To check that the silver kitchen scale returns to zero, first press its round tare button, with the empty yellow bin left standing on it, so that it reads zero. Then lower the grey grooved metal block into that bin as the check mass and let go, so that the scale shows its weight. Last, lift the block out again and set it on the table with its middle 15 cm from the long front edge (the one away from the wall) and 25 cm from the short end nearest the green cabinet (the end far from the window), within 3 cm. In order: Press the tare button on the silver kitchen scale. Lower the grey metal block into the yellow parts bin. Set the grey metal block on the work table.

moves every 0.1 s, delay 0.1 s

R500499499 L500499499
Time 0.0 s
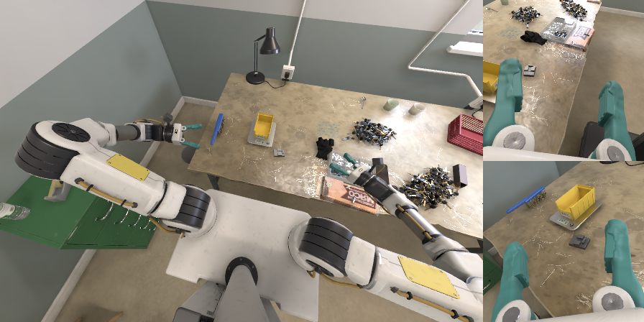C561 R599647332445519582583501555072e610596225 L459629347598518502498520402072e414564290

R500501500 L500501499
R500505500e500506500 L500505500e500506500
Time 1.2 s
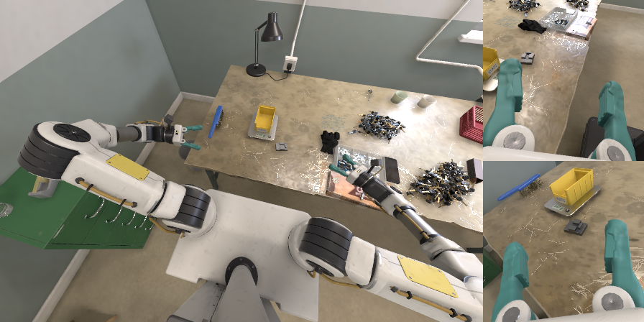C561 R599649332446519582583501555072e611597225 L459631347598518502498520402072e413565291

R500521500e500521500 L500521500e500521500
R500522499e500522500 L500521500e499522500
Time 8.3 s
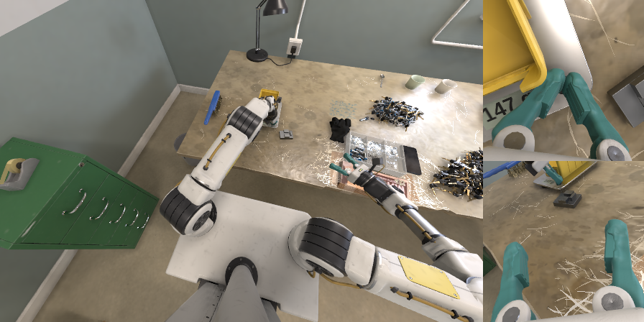C561 R598647332445519582583501555072e610596224 L543674405532591527564500423000e500589327

L499503499
L499499499
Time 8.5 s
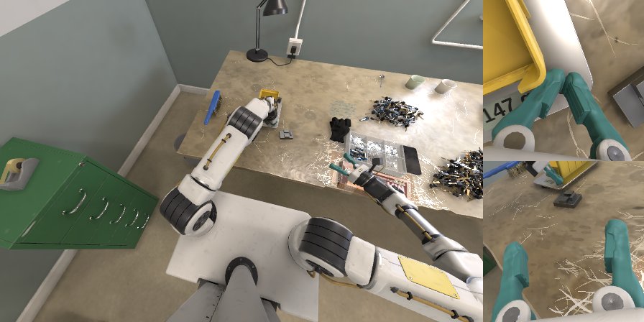C561 R598647332445519582583501555072e610596225 L543674405532590528564501423000e500590327

hold
hold
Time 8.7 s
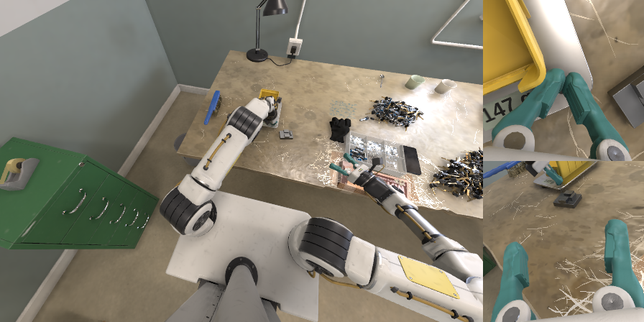C561 R598647332445519582583501555072e610596224 L543674405532591527564500423000e500589327

hold
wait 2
L498494499
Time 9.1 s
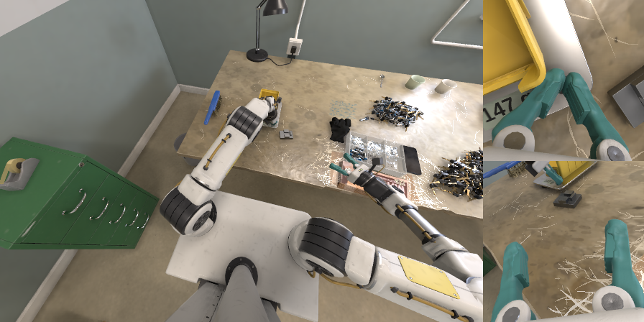C561 R598647332445519582583501555072e610596224 L543674405532591527564500423000e500589327

L497488498
L496486496
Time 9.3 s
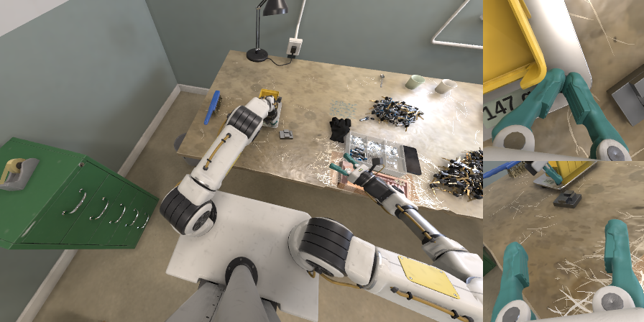C561 R598647332445519582583501555072e610596224 L543672405532591527564500423000e500588326

L495487495
L496492497
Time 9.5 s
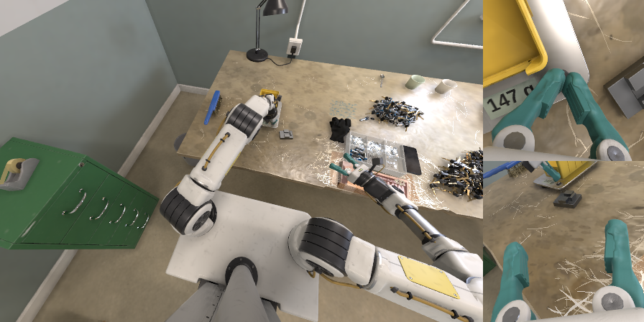C561 R598647332445519582583501555072e610596224 L542669404532591527564500423000e499585325

hold
hold
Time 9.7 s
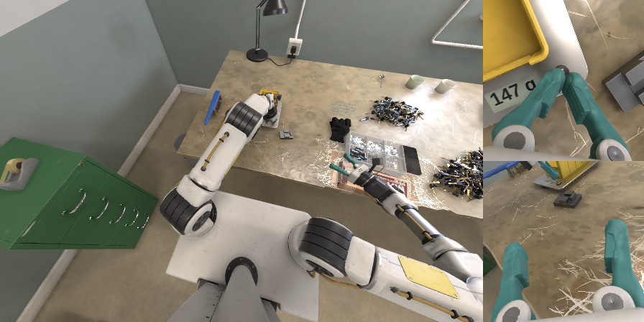C561 R598647332445519582583501555072e610596224 L542669404532591527564500423000e499584325

hold
hold
L501497497500502499500
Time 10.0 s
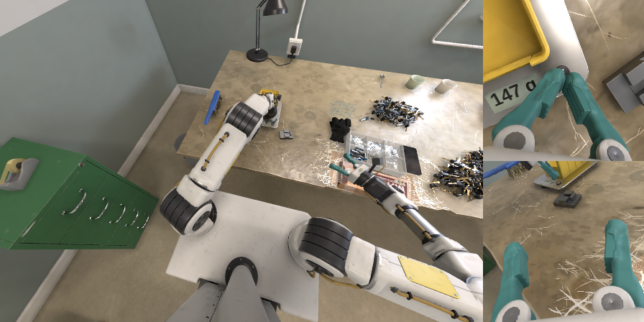C561 R598647332445519582583501555072e610596224 L542669404532591527564500423000e499584325

L504494495500504499500
L506492493500508499500
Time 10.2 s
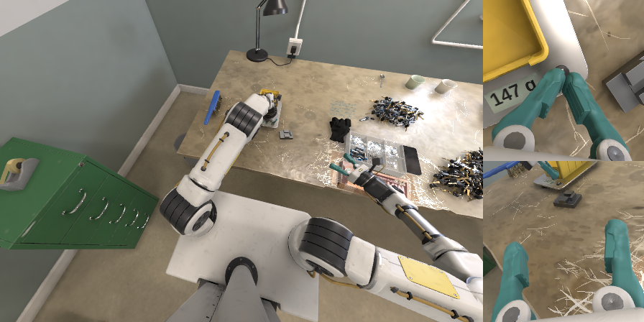C561 R598647332445519582583501555072e610596224 L542668403533590527563500422000e499584325

L508492491501511498518
L510492489501514497500
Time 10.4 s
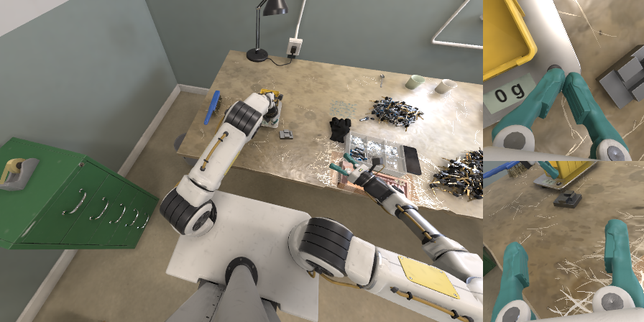C561 R598647332445519582583501555072e610596224 L544667402536590525557500418000e498582325

L512491487501516497540
L512491486501517497538
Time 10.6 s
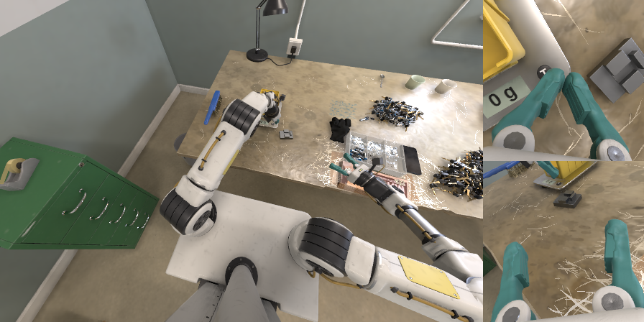C561 R598647332445519582583501555072e610596224 L547665399540589521548499413016e497581325

L513493485501517497540
L513495485501517497500
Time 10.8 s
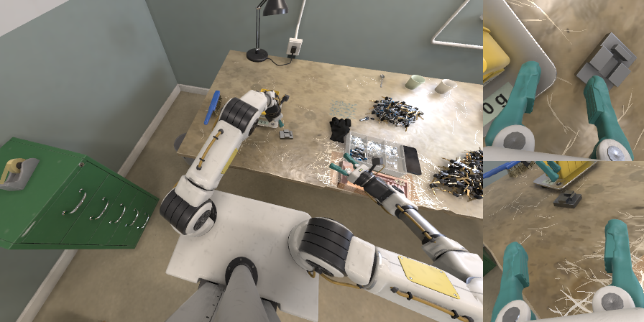C561 R598647332445519582583501555072e610596224 L549664396544588517537499407048e496580325

L513496485501517497514
L513498486501516497500
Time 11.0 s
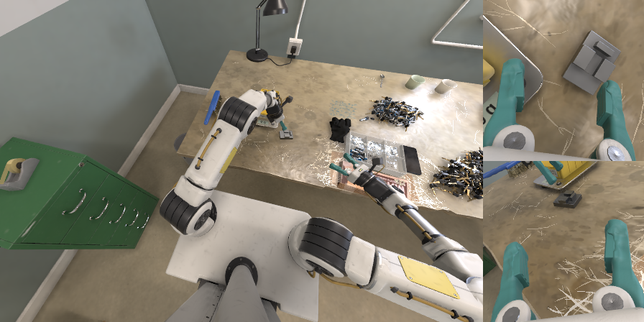C561 R598647332445519582583501555072e610596224 L552663393547587512525500403071e495580326

L512500487500515497500
L509500489500513497500
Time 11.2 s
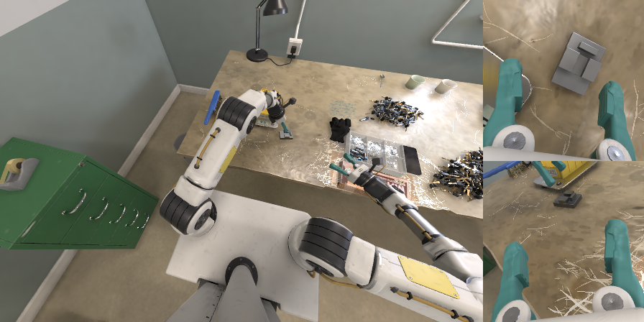C561 R598647332445519582583501555072e610596224 L555663391550586507514500401072e495581326

L507500491500510498500
L505500494500507499500
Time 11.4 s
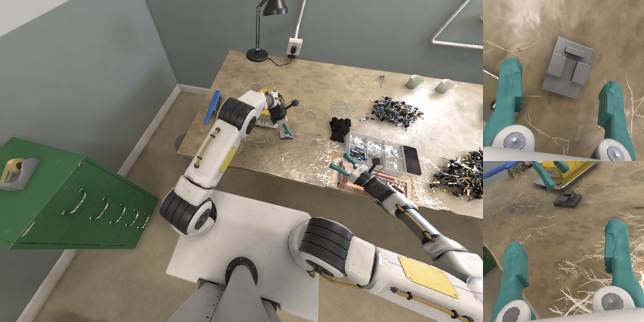C561 R598647332445519582583501555072e610596224 L557663389552585503505500400072e495582327

L503500495500504499500
L501500497500502499500
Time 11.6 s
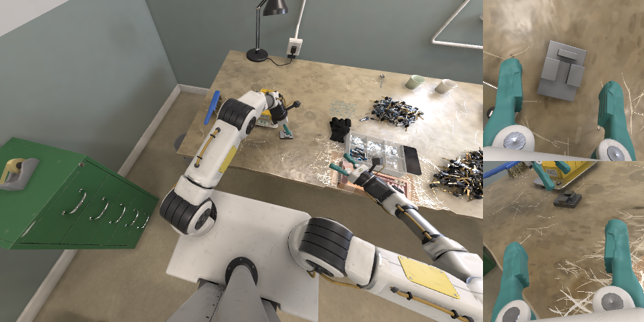C561 R598647332445519582583501555072e610596224 L559663388552585500501500400072e495583327

hold
hold
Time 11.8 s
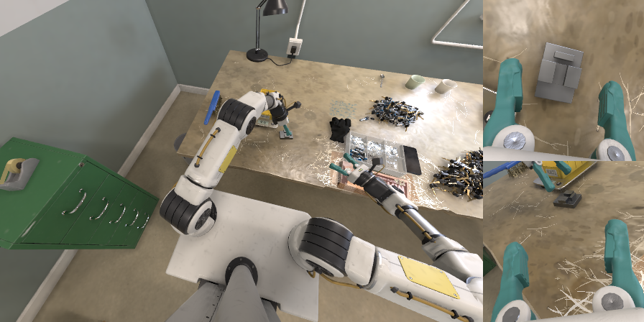C561 R598647332445519582583501555072e610596224 L559663387553585500499500400072e495583327

hold
L499503499
L500509499
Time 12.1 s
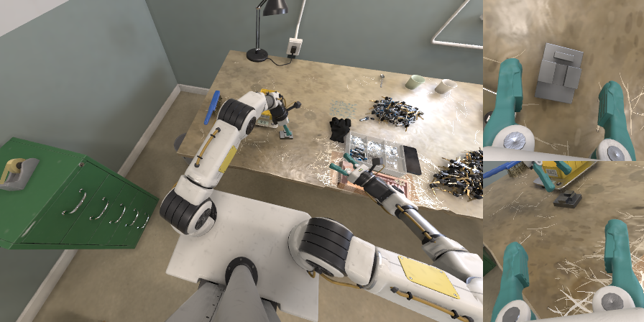C561 R598647332445519582583501555072e610596224 L559664387553585500500500400072e495583327

L502517499
L503522499
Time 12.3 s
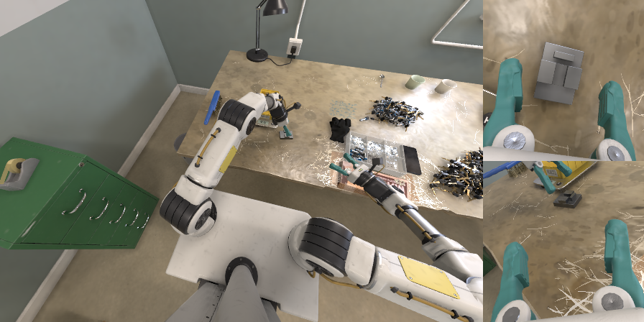C561 R598647332445519582583501555072e610596224 L559666387553585500500500400072e496586328

L503523499
L502519499
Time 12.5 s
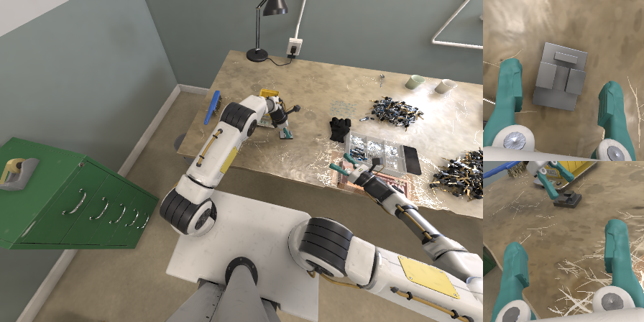C561 R598647332445519582583501555072e610596224 L560672387553585499500500400072e497590329

L501513499
L500507499
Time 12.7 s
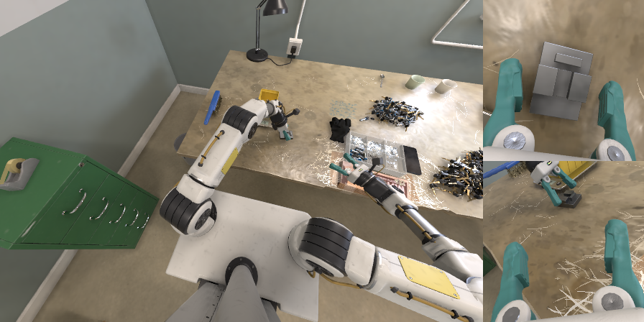C561 R598647332445519582583501555072e610596224 L561675387553585499499500400072e497592329

L499503499
hold
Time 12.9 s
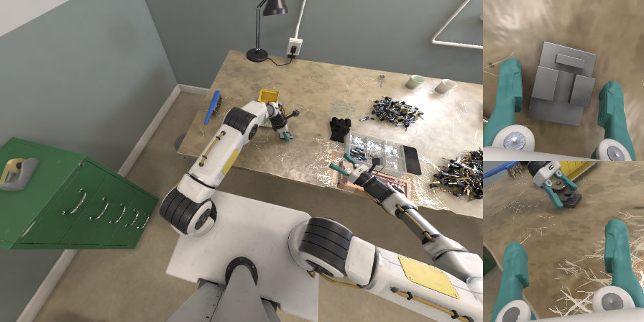C561 R598647332445519582583501555072e610596224 L561677387553585500499500400072e497593330

hold
L499499500500500500460
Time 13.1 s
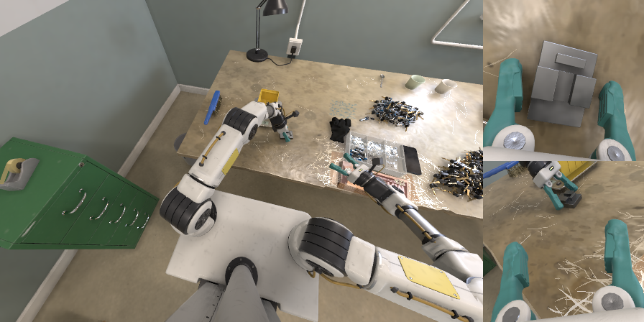C561 R598647332445519582583501555072e610596224 L561677387553585500500500400072e497593330

L499499500500500500460
L499499499500500500460
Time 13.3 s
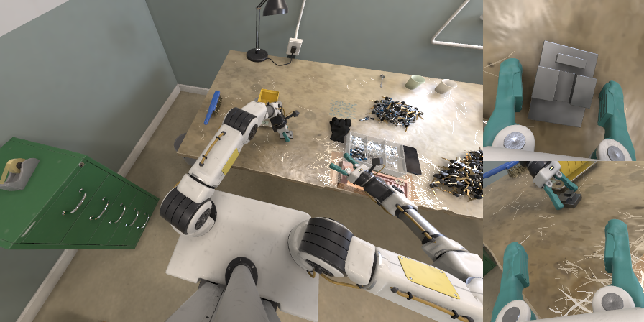C561 R598647332445519582583501555072e610596224 L561677387553585500499500400072e497593330

hold
hold
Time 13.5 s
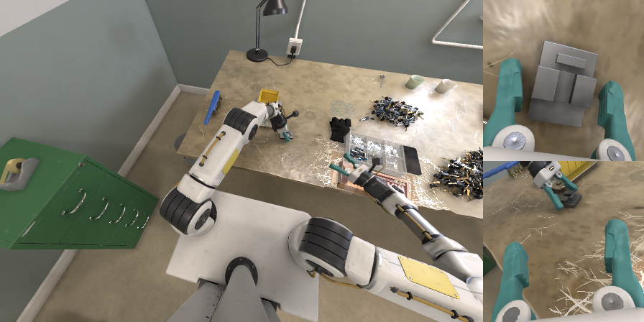C561 R598647332445519582583501555072e610596224 L561677387553585500500500400060e497593330

L499499499500500500460
L499499500500500500490
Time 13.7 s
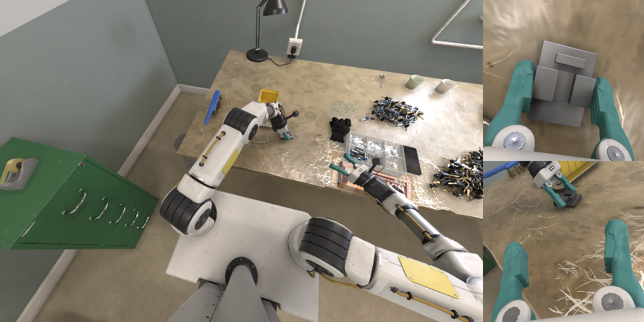C561 R598647332445519582583501555072e610596224 L561677387553585500500500400050e497593330

L499499500501500500490
L499499499501500500490
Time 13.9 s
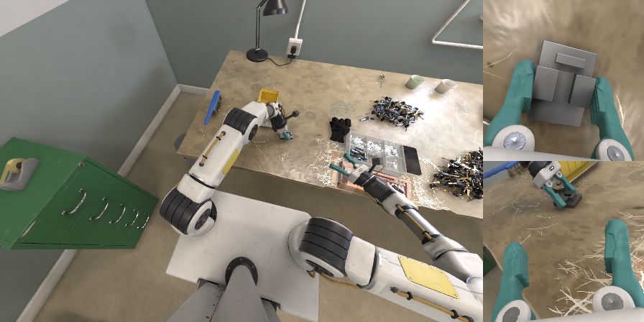C561 R598647332445519582583501555072e610596224 L561677387553585500499500400050e497593330

L499499499500500500500
hold
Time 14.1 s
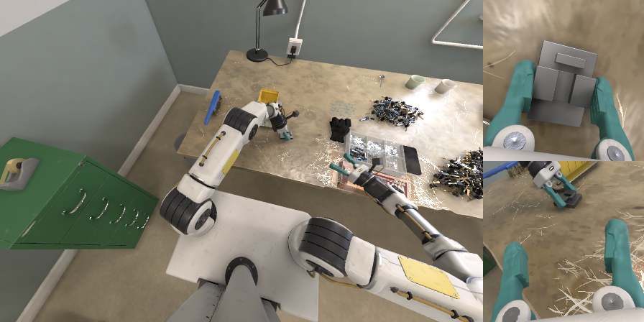C561 R598647332445519582583501555072e610596224 L561677387553585500500500400050e497593329

hold
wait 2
L499492500500499500500
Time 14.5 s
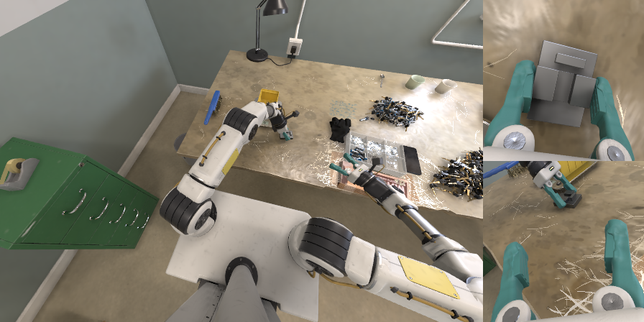C561 R598647332445519582583501555072e610596224 L561677387553585500500500400050e497593329

L499484500500497500500
L498477501501492500500e497480495
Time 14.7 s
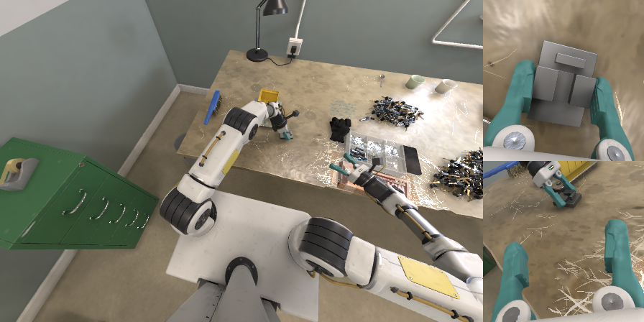C561 R598647332445519582583501555072e610596224 L561675387553585500502500400050e497591328

L496473502501487500500
L495471505500483499500
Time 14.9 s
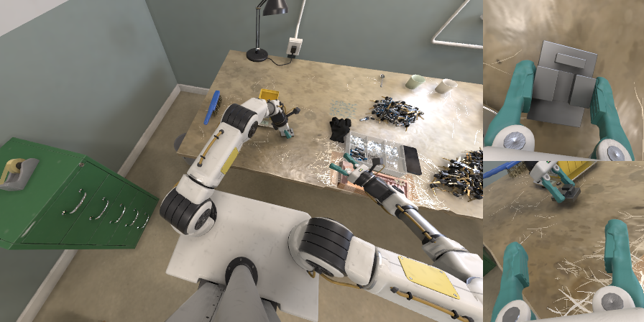C561 R598647332445519582583501555072e610596224 L560670387552585506511500401050e496585327

L494472507500481499500
L492475510500481500500
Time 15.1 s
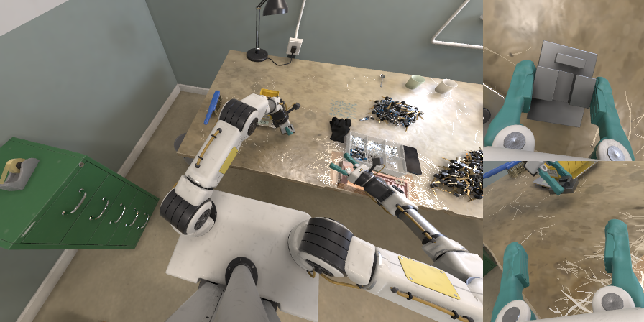C561 R598647332445519582583501555072e610596224 L559664389552585513524500403050e496580325

L491476511500481500500
L489478513500481500500
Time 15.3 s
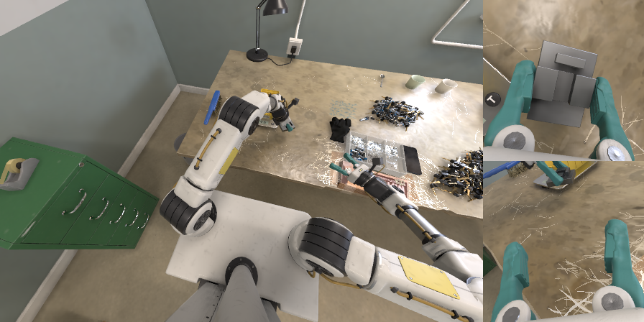C561 R598647332445519582583501555072e610596224 L557660392549585520538500407050e497577322

L488480514500481500500
L486482516500480500500
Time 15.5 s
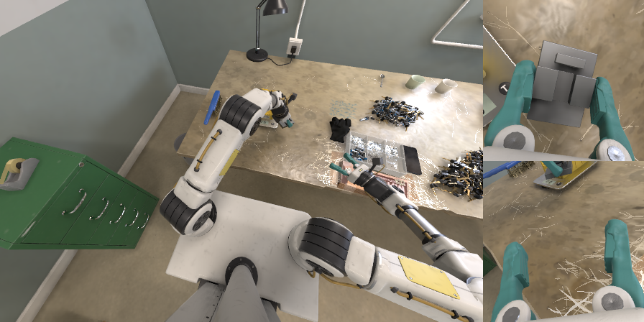C561 R598647332445519582583501555072e610596224 L555656395546585526550500413050e498574320

L485484518500480500500
L484487519501481500500
